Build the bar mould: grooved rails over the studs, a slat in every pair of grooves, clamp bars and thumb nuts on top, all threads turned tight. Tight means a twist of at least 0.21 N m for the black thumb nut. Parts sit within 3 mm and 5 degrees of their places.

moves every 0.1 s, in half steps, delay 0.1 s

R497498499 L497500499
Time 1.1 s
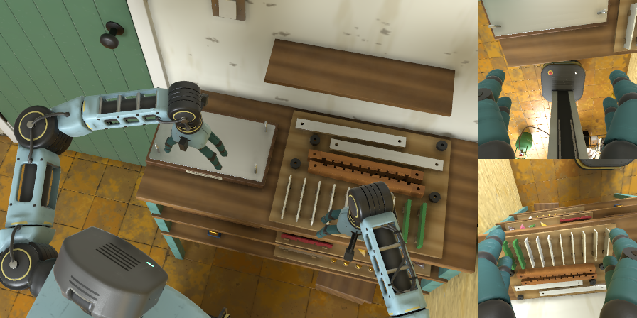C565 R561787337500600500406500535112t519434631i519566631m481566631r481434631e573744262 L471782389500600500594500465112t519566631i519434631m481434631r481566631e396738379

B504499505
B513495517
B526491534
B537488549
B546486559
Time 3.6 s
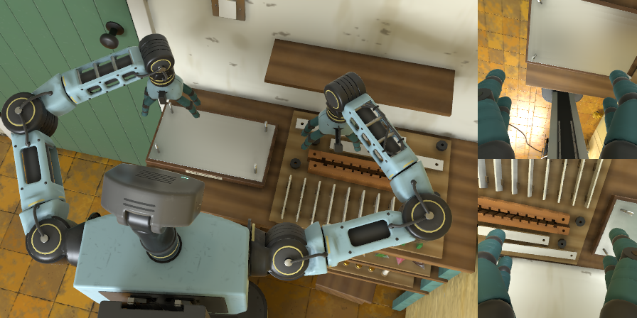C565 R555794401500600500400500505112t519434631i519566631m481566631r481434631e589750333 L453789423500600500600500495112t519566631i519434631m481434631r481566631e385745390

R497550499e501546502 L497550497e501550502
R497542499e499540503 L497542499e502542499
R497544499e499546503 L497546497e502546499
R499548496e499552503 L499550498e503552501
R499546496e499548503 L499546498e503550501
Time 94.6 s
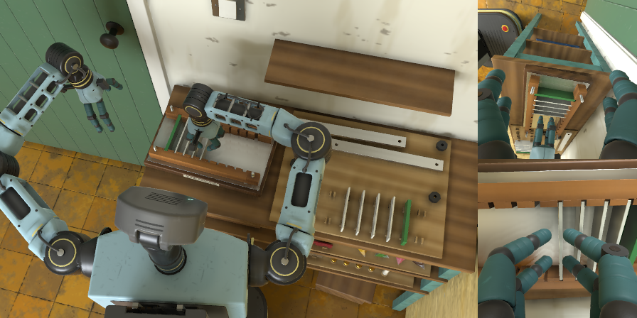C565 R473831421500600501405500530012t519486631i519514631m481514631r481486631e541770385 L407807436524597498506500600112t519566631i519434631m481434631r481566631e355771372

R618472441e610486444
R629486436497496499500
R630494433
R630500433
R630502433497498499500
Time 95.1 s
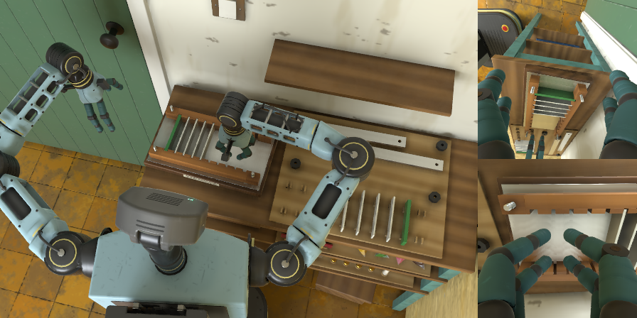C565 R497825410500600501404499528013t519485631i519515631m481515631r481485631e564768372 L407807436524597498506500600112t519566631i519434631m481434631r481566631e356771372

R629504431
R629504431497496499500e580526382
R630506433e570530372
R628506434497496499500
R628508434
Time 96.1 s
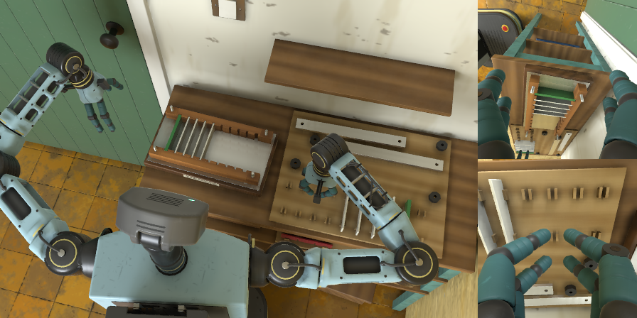C565 R552828382499600501403499524013t519485631i519515631m481515631r481485631e591783316 L407807436524597498506500600112t519566631i519434631m481434631r481566631e356771372

R592544452
R560550466
R534546481497498499500
R514532491
hold
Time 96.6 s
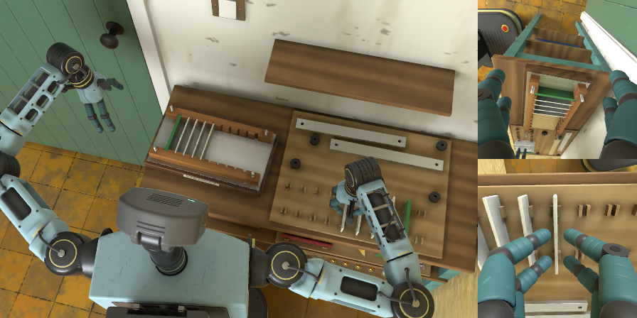C565 R570836373500600500403499523013t519485631i519515631m481515631r481485631e587789299 L407807436524597498506500600112t519566631i519434631m481434631r481566631e356771372

hold
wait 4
R497500499
hold
hold
R497498499
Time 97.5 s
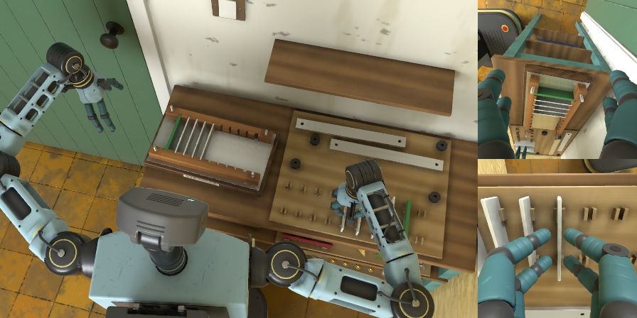C565 R570839373500600500403500523013t519485631i519515631m481515631r481485631e587789298 L407807436524597498506500600112t519566631i519434631m481434631r481566631e356771372

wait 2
R497506497501500497500
R494516494
R494524494
R497526497t500504500i500495500m500495500r500506500
R499518498
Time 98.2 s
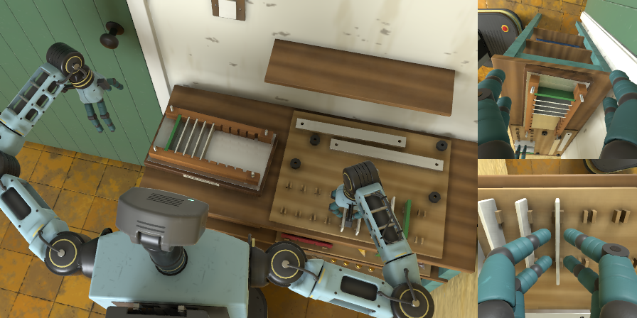C565 R569841372501600500403501523013t519485631i519515631m481515631r481485631e587789298 L407807436524597498506500600112t519566631i519434631m481434631r481566631e356771372

R499510498t500504500i500495500m500495500r500506500
R499502498t500504500i500495500m500495500r500506500
Rt500504500i500495500m500495500r500506500
R499500498t500504500i500500499m500499500r500501499
R499498498t500502499i500495498m500495498r500506497
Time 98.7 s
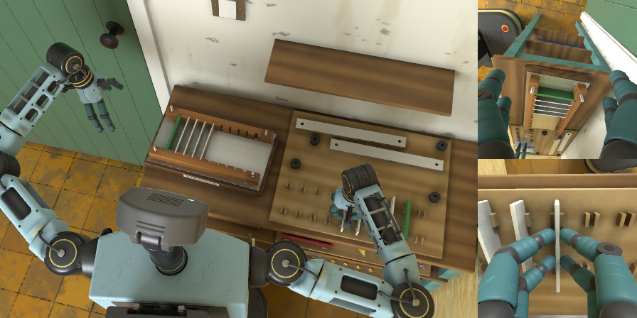C565 R570843372501600500403501523002t519491631i519509632m481509632r481491632e587788298 L407807436524597498506500600112t519566631i519434631m481434631r481566631e356771372

R499484498t500505497i500490495m500489495r500511494
R499466498t500507496i500485493m500485493r500515493
R494444502
R483432507500502500500i500487494e507504523
R455432523
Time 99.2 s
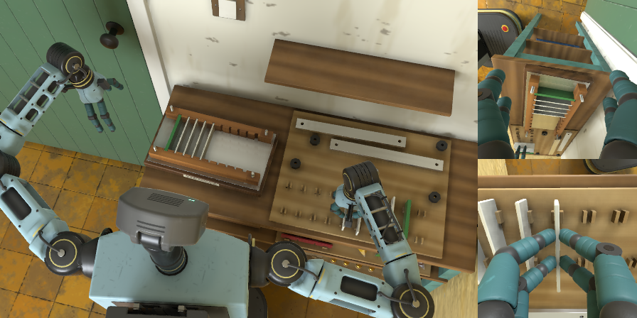C565 R569838372501600500403501523000t519492630i519508631m481509631r481492631e587788298 L407807436524597498506500600112t519566631i519434631m481434631r481566631e356771373

R428438538500502500500
R401452551
R386462557501502502500
R379472562501502502500
R375478563
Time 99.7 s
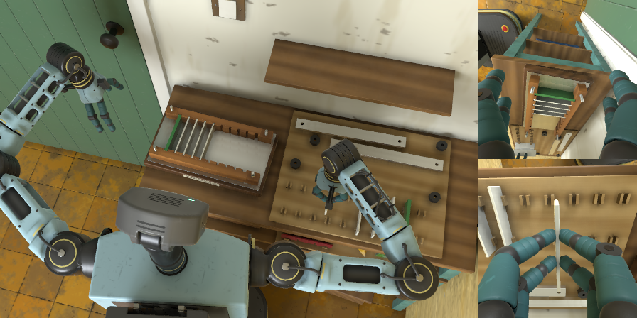C565 R554826381501600500403501524000t519492630i519508631m481509631r481493631e591784315 L407807436524597498506500600112t519566631i519434631m481434631r481566631e356771372

R375482563501502502500
R373484564
R373484564501502502500e447452637
R373486562
R375486563501502502500
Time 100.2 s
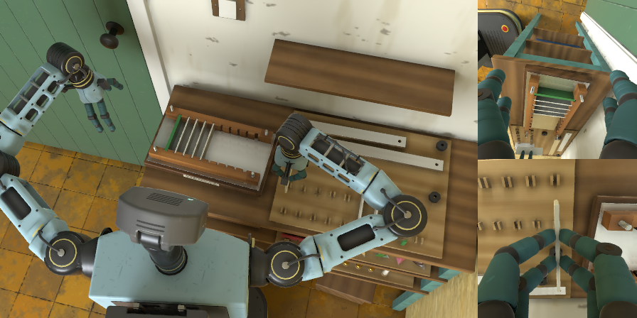C565 R525822396502600499403502526000t519492630i519508631m481509631r481493631e582771351 L407807436524597498506500600112t519566631i519434631m481434631r481566631e356771372

R373488564503502503500
R373490564
R373494564503502503500e398480594
R375498563e390482583
R379506562503504501500e390488571
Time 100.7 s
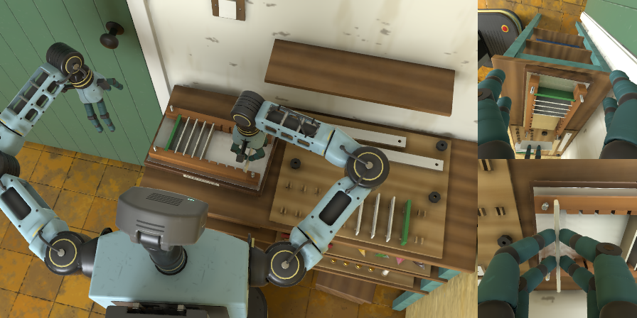C565 R501820409501600499404501527000t519492630i519508631m481509631r481493631e566766370 L407807436524597498506500600112t519566631i519434631m481434631r481566631e356771372

R393520553
R413532543503502503500
R443542527
R469542516
R489530506
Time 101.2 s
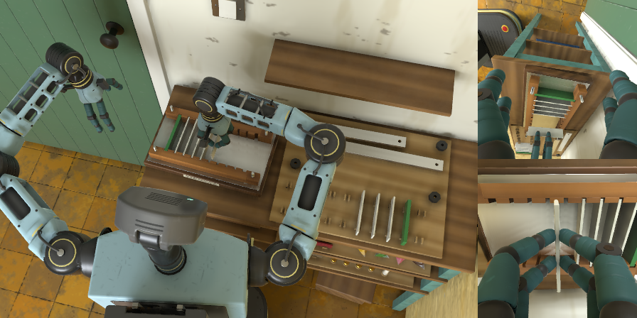C565 R479825420501600499404501528000t519492630i519508631m481509631r481493631e545767383 L407807436524597498506500600112t519566631i519434631m481434631r481566631e356771372

hold
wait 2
R501500497
hold
R503500497
hold
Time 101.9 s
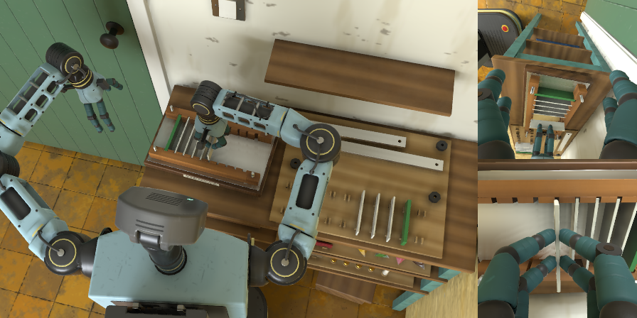C565 R478828421500600500404500528000t519492630i519508631m481509631r481493631e545768383 L407807436524597498506500600112t519566631i519434631m481434631r481566631e355771372

R503500497t500506497i500488495m500485492r500513494
hold
hold
R501502497500502500500
R501506497502504499500
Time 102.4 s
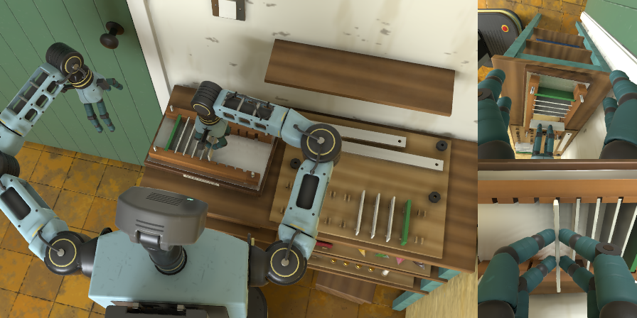C565 R478828420500600500404500529000t519491630i519508631m481508631r481492631e545769383 L407807436524597498506500600112t519566631i519434631m481434631r481566631e356771372

R499510496
R499510496
R501512496
R501510497
R502510499
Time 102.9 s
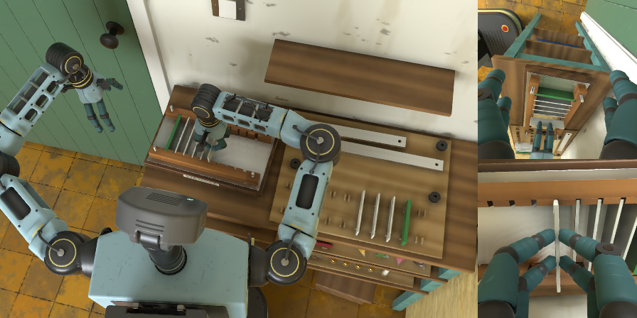C565 R478831420500600501405500530000t519491630i519508631m481508631r481492631e545769383 L407807436524597498506500600112t519566631i519434631m481434631r481566631e356771372

R502504499
hold
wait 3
R501512497
R501524497
R501532497
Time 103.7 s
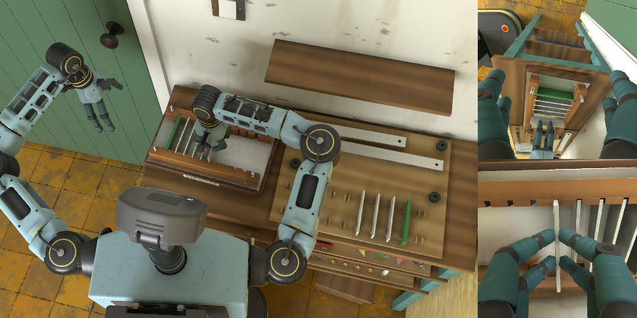C565 R478833420500600501405500530000t519491630i519508631m481508631r481492631e545771384 L407807436524597498506500600112t519566631i519434631m481434631r481566631e356771372

R501532497t500505498i500492496m500489495r500510496e495510504
R501524497t500502500i500497499m500496499r500503499
Rt500499500i500501500m500501500r500499500
Rt500497500i500503500m500503500r500497500
R501498497t500496500i500504500m500504500r500496500
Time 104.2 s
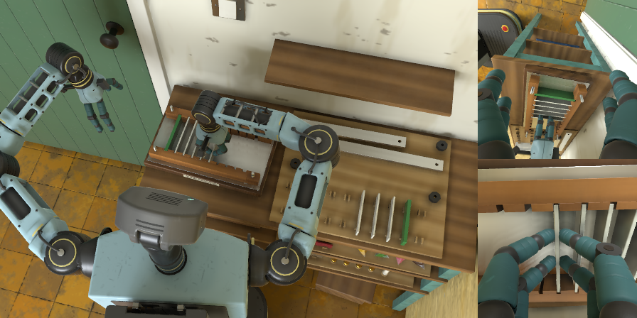C565 R478838420500600501405500530003t519490631i519509631m481510631r481491632e545772384 L407807436524597498506500600112t519566631i519434631m481434631r481566631e355771372

R502486499t500497500
R503468497i500504500m500504500r500495500
R512448492t500499500
R529440485t500498500
R556444472
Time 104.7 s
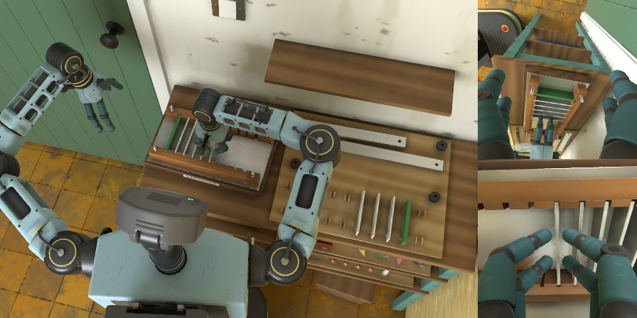C565 R479832420500600501405500530011t519486631i519514631m481515631r481485632e547769383 L407807436524597498506500600112t519566631i519434631m481434631r481566631e355771372

R585456458499498498500r500500499e575482459
R607472447e595486442
R618484441
R623494438497498499500
R623500438497496499500
